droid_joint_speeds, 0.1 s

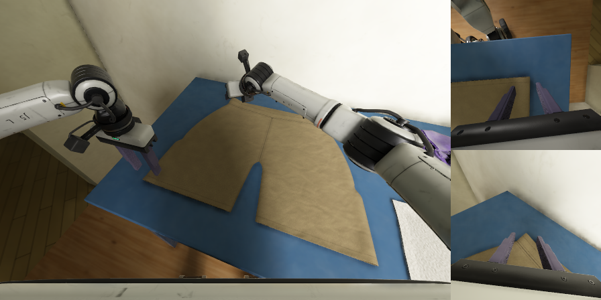R joints 71 9 -71 53 -139 49 35, 765 -40 54, 71 20 -68, 27 -96 -1, 57. L joints 77 53 -80 113 -97 92 -138, 420 230 43, 0 0 -100, 28 96 0, 55. Torso joints 309. Base. Head 0 52. Camera 146 0 471, 62 0 -78, 0 -100 0

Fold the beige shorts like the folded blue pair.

[-0.02, -0.03, -0.01, -0.08, 0.00, -0.06, -0.03, 0.55, -0.03, -0.01, -0.02, -0.01, -0.03, -0.03, 0.00, 0.57, -0.001, 0.000, 0.000, 0.00, 0.00, 0.00]
